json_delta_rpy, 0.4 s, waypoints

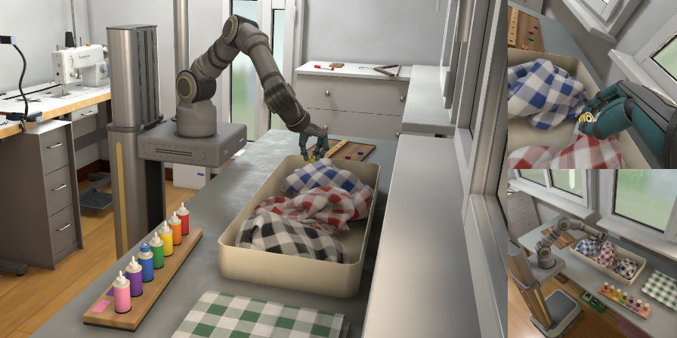R 483 -204 163, -6 20 -98, 83 55 6, 13, tips 12 24 104, 20 48 105, 6 51 105. Base. Camera 724 -1535 580, -27 91 -32, 95 30 2

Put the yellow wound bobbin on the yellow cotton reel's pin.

{"arm": {"position": {"x": -48.9, "y": -100.8, "z": -0.7}, "rotation": {"roll": -1.3, "pitch": -0.5, "yaw": -12.5}, "grip": 0.00, "thumb": {"thumb_x": 1.2, "thumb_y": 8.0, "thumb_z": -2.0}, "index": {"index_x": -0.8, "index_y": -3.8, "index_z": -1.2}, "middle": {"middle_x": -0.2, "middle_y": -2.4, "middle_z": -0.9}}, "base": {"forward": 0.0, "left": 0.1, "turn_left": 0.0}}
